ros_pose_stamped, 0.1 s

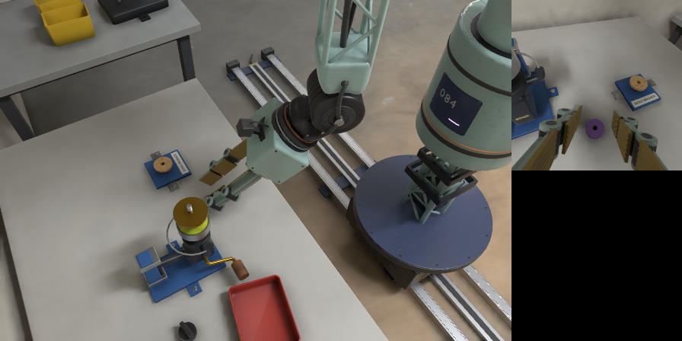R 775 -43 855, 58 -31 -76, -47 -88 -1, 56. Camera 924 438 1582, -28 -53 -80, -88 47 0
pose: {position: {x: 0.7750, y: -0.0432, z: 0.8549}, orientation: {x: 0.909, y: -0.230, z: 0.338, w: 0.083}}
gripper: {position: 0.0564}

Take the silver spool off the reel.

pose: {position: {x: 0.7770, y: -0.0396, z: 0.9049}, orientation: {x: 0.911, y: -0.222, z: 0.339, w: 0.080}}
gripper: {position: 0.0784}
